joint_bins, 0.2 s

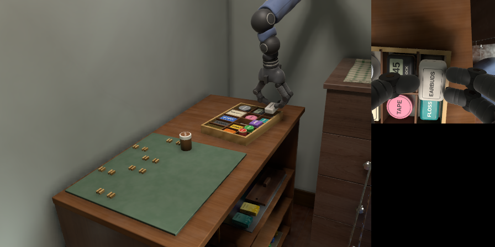R joints 97 65 -127 126 -72 -17 -12, 493 -456 75, -6 -15 -99, -94 33 0, 32, tips 0 -29 159, 15 25 160, -15 25 160. Torso joints 785. Camera 321 902 597, 36 -84 -40, -93 -36 -7

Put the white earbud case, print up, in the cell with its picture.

126 127 128 126 130 127 127 29 128 128 128 128 128 128 128 128 128 128
